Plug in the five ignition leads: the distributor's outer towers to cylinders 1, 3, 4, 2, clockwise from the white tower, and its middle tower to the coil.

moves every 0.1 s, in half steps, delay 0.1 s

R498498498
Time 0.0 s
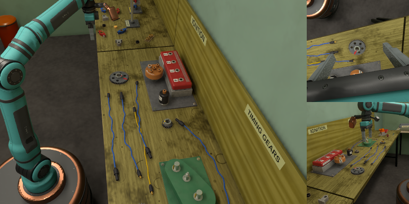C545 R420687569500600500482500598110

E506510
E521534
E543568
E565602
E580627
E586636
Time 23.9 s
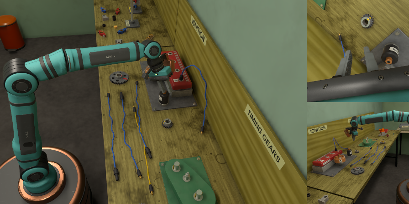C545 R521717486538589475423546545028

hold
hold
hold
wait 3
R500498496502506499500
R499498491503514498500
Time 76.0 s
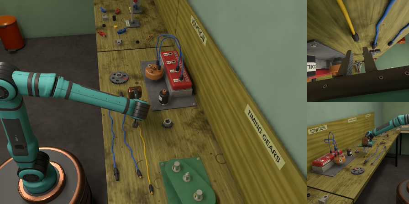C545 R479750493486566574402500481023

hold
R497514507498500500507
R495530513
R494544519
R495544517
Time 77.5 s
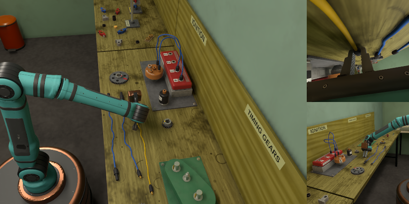C545 R479761498486567573402500481015

hold
hold
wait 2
R498476500501500496500
R496454501502498492500
R488424510502496480500
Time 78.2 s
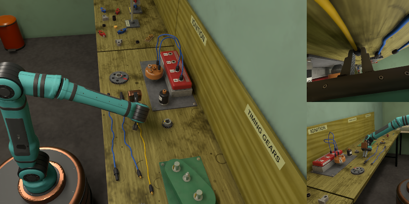C545 R479759498487566573402501481014

R478408520502494470500
R464404536502492462500
R452412545501490457500
R443426555500488455500
R436438558497488454500
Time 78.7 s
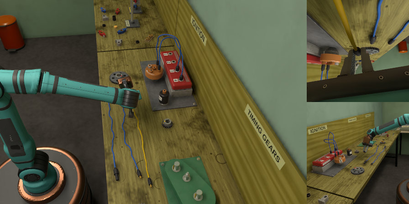C545 R473741504499568573406524476014

R432448560496488453500
R429456562493490454500
R429462563492488455500
R427466565489488455500
R430470564487488458500
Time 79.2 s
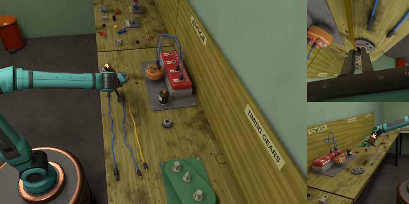C545 R458731517516569571422553466014

R435470564484488457500
R445472561483488459500
R452474560481488458500
R466476556479486461500
R476476555477486461500
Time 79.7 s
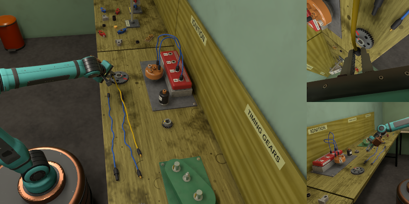C545 R446726531532570564445569452014

R491478553476486464500
R502478551474488464500
R516478548472486466500
R526478545470486467500
R539480541469486469500
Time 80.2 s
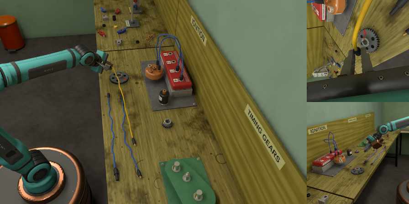C545 R446721542545571554470569434014

R550482538466486469500
R564482536466486471500
R576484533464486472500
R589484531463486474500
R598484528461486477500
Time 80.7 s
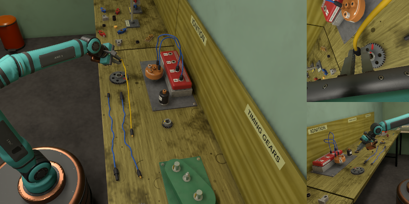C545 R457718550555572542490556418014

R606486526460486479500
R609488525459486481500
R612490525460486482500
R611492525459486482500
R613498524459486485500
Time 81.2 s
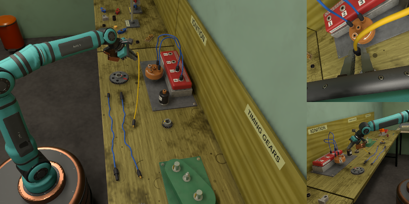C545 R482716557562574526508526404014

R608506525461486488500
R596524520469490492500
R579542516479494495500
R553548509488496496500
R532542503
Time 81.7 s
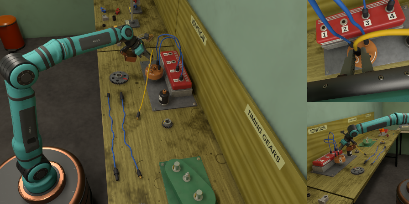C545 R503721562566574513517502402014

R512526500
hold
hold
hold
hold
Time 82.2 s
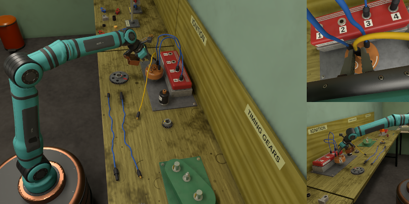C545 R506726563566574512518500402014

hold
R498496498
R499494496
hold
hold
hold
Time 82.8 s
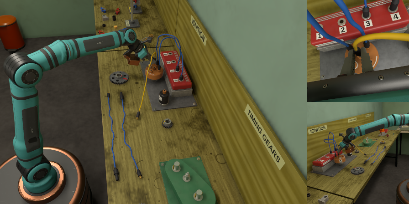C545 R506726562566574513518500402014

hold
R498510498498500500500
R498524498
R498534498
R498532498
R496520499
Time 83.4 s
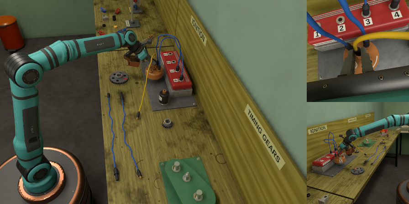C545 R507729562566574512518500402014

R496510499
R498504498
R499504496500500502500
R503504496
R502504498
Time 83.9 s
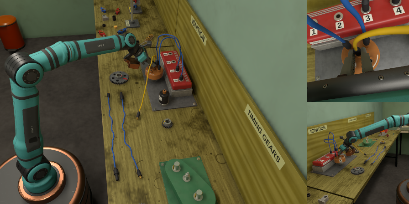C545 R506732562566574512518499402014

R502506498
R500506498
hold
hold
hold
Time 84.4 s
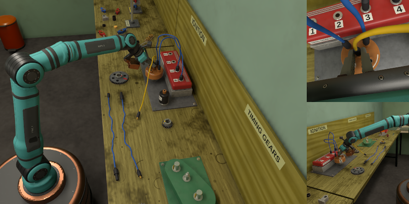C545 R506733562566574512518499402014

R500518498499500504500
R502528498499500506500
R502530498
hold
hold
